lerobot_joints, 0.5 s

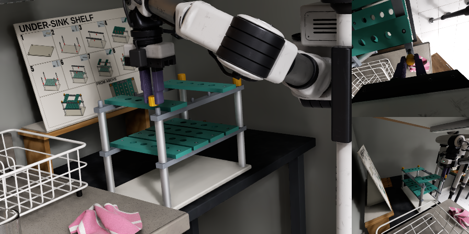R joints -102 109 65 118 61 101 67, 533 227 1138, 0 0 -100, -100 0 0, 22. Torso joints 662. Base. Camera -320 1098 1406, 65 -72 -25, -75 -65 -9
{"j1.pos": -102.5, "j2.pos": 109.0, "j3.pos": 65.3, "j4.pos": 118.1, "j5.pos": 60.9, "j6.pos": 101.3, "j7.pos": 67.3, "grip.pos": 20, "t1.pos": 662.4, "forward.pos": 0.0, "left.pos": 0.0, "turn_left.pos": 0.0}

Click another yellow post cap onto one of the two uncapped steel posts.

{"j1.pos": -102.3, "j2.pos": 108.7, "j3.pos": 65.6, "j4.pos": 119.8, "j5.pos": 61.0, "j6.pos": 100.3, "j7.pos": 65.7, "grip.pos": 0, "t1.pos": 662.4, "forward.pos": 0.0, "left.pos": 0.0, "turn_left.pos": 0.0}
